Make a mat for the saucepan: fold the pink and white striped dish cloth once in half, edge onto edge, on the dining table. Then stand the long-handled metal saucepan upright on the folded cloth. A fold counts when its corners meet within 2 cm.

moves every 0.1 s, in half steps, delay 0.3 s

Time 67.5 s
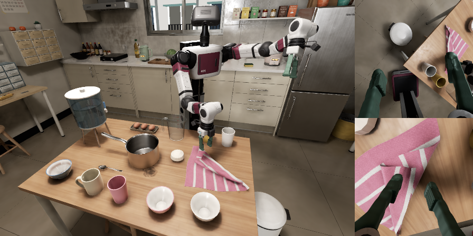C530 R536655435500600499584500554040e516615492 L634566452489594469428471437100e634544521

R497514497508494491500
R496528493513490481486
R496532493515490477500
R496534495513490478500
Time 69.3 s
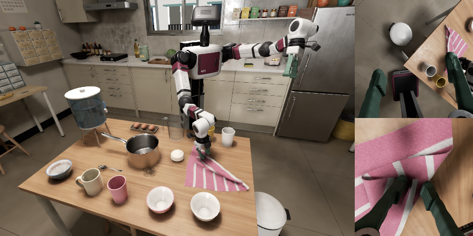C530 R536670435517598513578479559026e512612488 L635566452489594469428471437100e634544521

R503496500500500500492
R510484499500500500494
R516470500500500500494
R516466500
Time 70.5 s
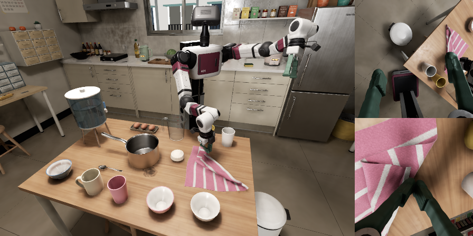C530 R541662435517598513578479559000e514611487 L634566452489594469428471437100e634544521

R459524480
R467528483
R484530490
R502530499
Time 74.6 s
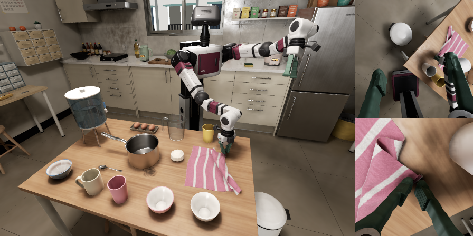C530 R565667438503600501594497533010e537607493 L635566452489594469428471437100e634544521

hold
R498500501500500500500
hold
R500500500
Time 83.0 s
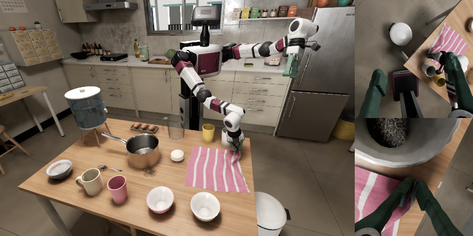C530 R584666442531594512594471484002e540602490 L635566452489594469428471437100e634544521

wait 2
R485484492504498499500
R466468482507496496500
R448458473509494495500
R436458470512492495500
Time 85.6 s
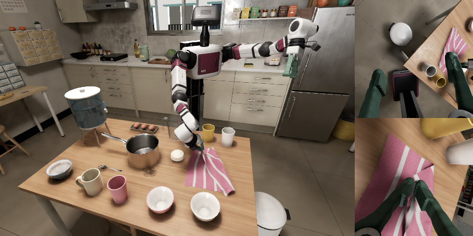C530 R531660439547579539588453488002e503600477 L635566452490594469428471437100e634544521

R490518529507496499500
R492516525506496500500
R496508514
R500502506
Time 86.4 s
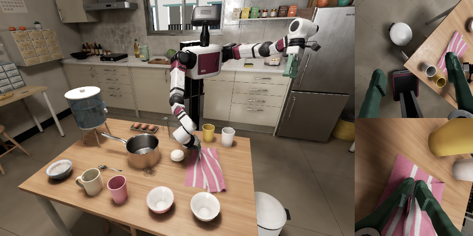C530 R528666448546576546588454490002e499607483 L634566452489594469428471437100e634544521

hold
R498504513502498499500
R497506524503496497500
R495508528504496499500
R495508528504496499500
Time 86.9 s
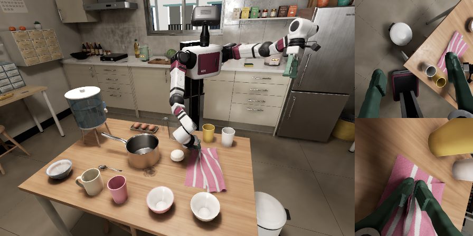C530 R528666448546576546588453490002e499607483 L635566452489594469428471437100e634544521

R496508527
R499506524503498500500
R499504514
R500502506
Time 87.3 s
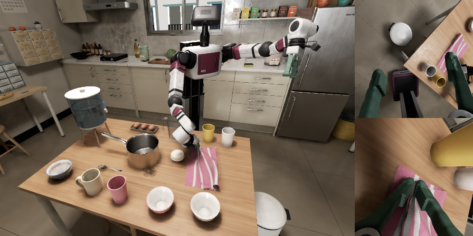C530 R527668454545575549588453491002e496610486 L634566452489594469428471437100e634544521

R498500501
hold
hold
hold
R500498500
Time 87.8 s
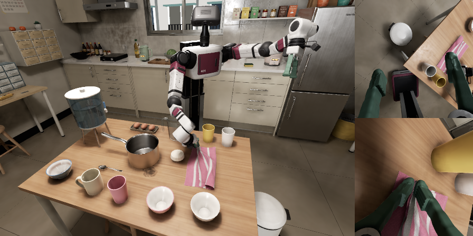C530 R527669457544574550588453491002e495612489 L634566452489594469428471437100e634544521

R500496500500500500516
R500496500
hold
hold
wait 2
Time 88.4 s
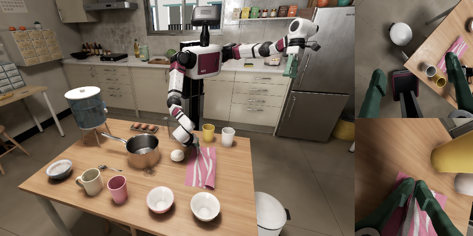C530 R527668457544574550588453491002e494612489 L635566452489594469428471437100e634544521

R498498501
R487496503
R475490505
R476480502497502503500
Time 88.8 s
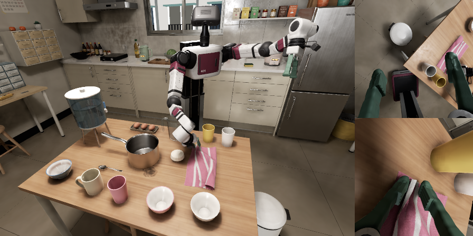C530 R527668457544574550588453491018e494612489 L634566452489594469428471437100e634544521

R482470497492506509500
R495456491488508513500
R504448486486510517500
R505456488489510515500
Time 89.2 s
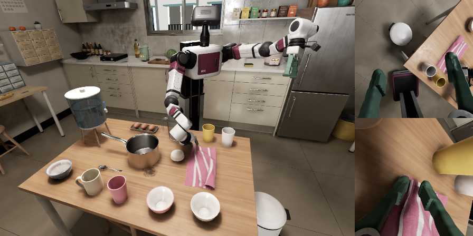C530 R523666457544575549588454491018e489613491 L634566452489594469428471437100e634544521

R504468489491508511500
R502482493
hold
hold
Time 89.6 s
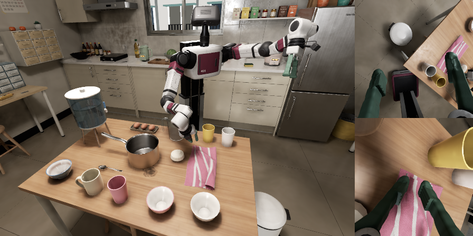C530 R523656455538584538592464489018e484613493 L634566452489594469428471437100e634544521

hold
R518514509508502501512
R534526518517504499525
R541532520520506496500
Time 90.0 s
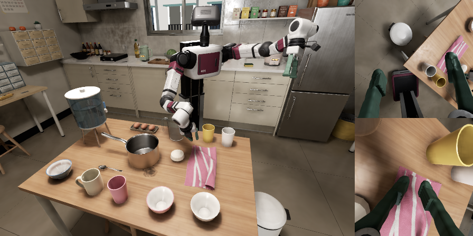C530 R523654454536586536593465488018e483612493 L634566452489594469428471437100e634544521

R538534520519506497527
R523534515512504498500
R508530509504500499500
R495524507
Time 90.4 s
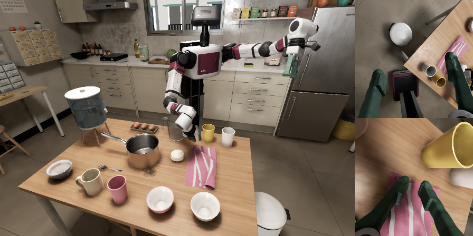C530 R529659457539581544592466482018e490614493 L635566452490594469428471437100e634544521

R489520509
R486518509
R488512508
R491490502
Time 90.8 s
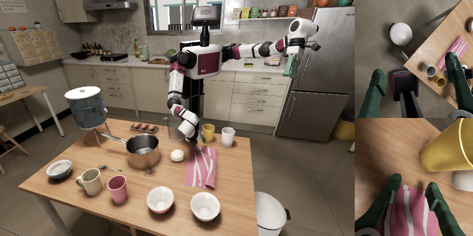C530 R532665459540578548592466479043e494616493 L635566452490594469428471437100e634544521

R497468497499502498500
R502454487493504498500
R506448482487504500500
R509454482487504498500
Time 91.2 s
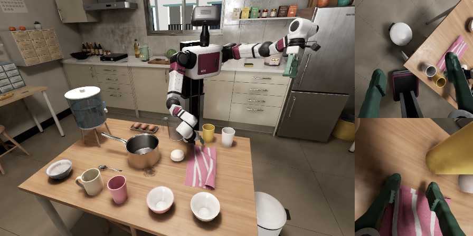C530 R529667461540578548592466479045e492616495 L634566452489594469428471437100e634544521

R506466485490504498500
R504482492
hold
hold
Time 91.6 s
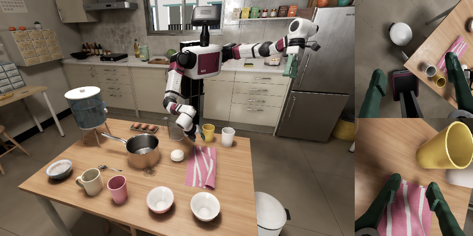C530 R530656457542581540591463479045e487615494 L634566452489594469428471437100e634544521

hold
R499496480491500502497
R497490456482500507495
R494484431475500511500
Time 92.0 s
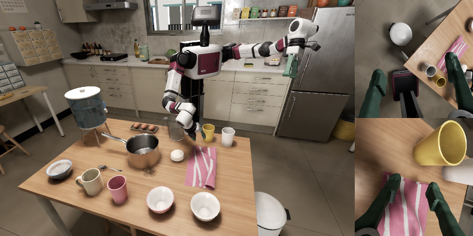C530 R531654456543582538590463479045e486614494 L634566452489594469428471437100e634544521

R493478411468498514500
R491472400464498520493
R490470396463502524492
R491472393461504525500
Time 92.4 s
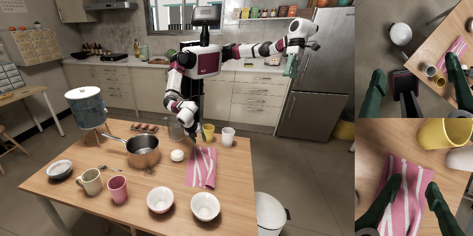C530 R530652447539587529592464483043e489612490 L634566452490594469428471437100e634544521

R491476390461506525500
R490480388459506526500
R491482390457504526500
R490484398457502526500
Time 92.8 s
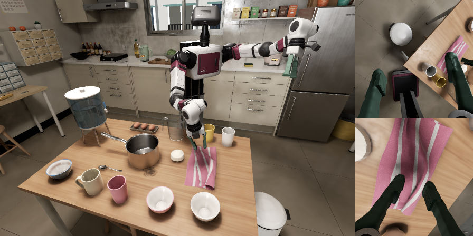C530 R528646425524597504597476491032e499605482 L635566452490594469428471437100e634544521

R490484411459498526497
R493484436467496523500
R496488459477496517500
R499494480
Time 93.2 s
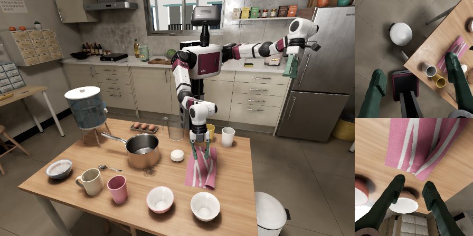C530 R525642399503596471600494493032e511597475 L635566452490594469428471437100e634544521

hold
R500502500498500501500
hold
hold
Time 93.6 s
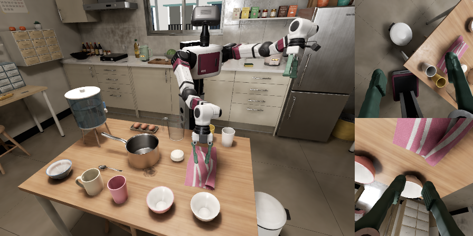C530 R524639391495591459600503495029e517594474 L635566452490594469428471437100e634544521

hold
hold
R500508500e498510501 L500508500e500512500
R500524500e498524501 L500524500e500526500
R500540500e498538501 L500540500e500542500
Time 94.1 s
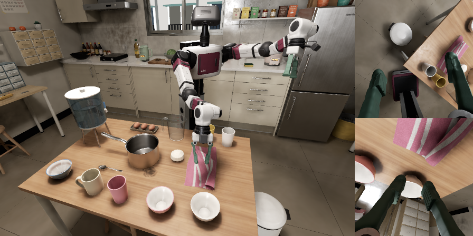C530 R524640391495591458600504495029e517594474 L634566452489594469428471437100e634544521

R500550500e498544501 L500550500e502552499
R500552500e501544502 L500552500e502554499
R500546500e500542500 L500548500e502548499
R500540500e500542500 L501542502e500542500
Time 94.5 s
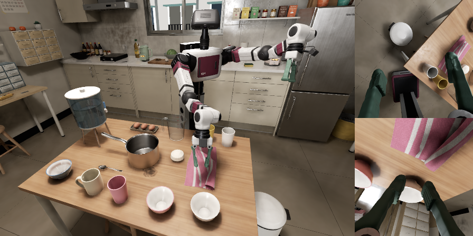C530 R524646391495591458600504495029e517599474 L634573452490594469428471437100e634549521

R500536500e497542500 L501536502e500538500
R500528500e497542500 L500528500e497530500
R500514500e497524500 L500514500
hold
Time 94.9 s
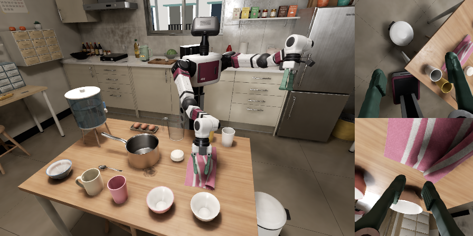C530 R524657391495591458600504495029e517609474 L635583452489594469428471437100e634560520

hold
hold
hold
R497524505
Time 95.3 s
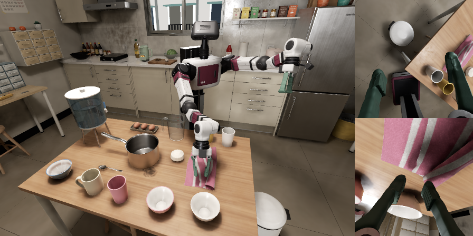C530 R524659391495591458600504495029e517614474 L635586452490594469428471437100e634564521

R495544512500500503497
R496544511
R498534507 L498500501
R501530504
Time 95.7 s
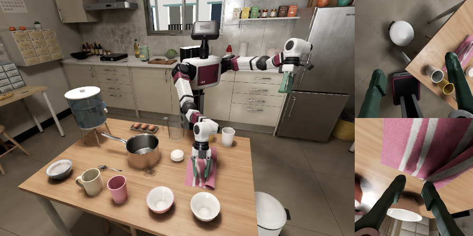C530 R524663392494591458600504495029e517615475 L635586452489594469428471437100e634564521

R504526502
R503514500
R501508502501500502491
hold
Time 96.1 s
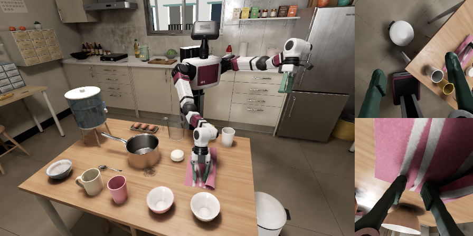C530 R524671393494591458600505495026e517618477 L634586452489594469428471437100e634564521

hold
hold
hold
R496508501500500500483
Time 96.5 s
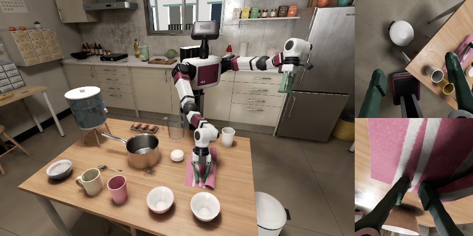C530 R525671393493590458600505496017e518617477 L635586452489594469428471437100e634564521

hold
hold
hold
hold
hold
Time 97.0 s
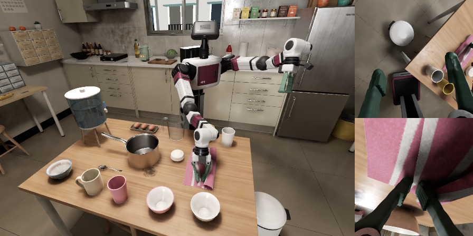C530 R524671393494590457600505496005e518618477 L635586452489594469428471437100e634564521

hold
hold
R494498500
R487490500
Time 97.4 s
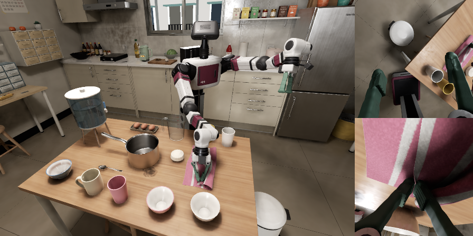C530 R524671393494590457600505496001e518618477 L635586452489594469428471437100e634564521

R483482501
R483480501
R488486502
hold
R499498498
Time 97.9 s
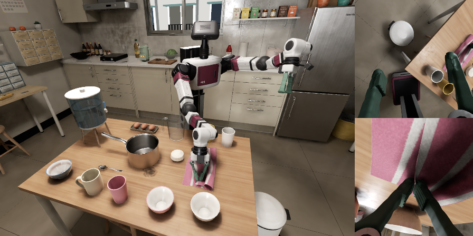C530 R522670393493590458600505496001e516619477 L635586452489594469428471437100e634564521

hold
hold
hold
R497498503
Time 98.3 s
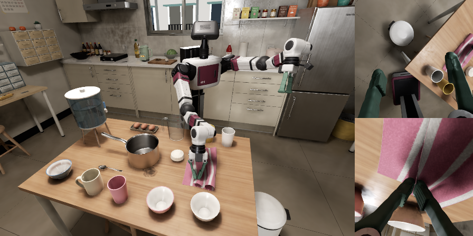C530 R520668394493590458600505496001e514619477 L634586452489594469428471437100e634564521

R485496504506500498500
R474496506512500495500
R468498506513500494500
R467502504512500495500
R470508505510500497500
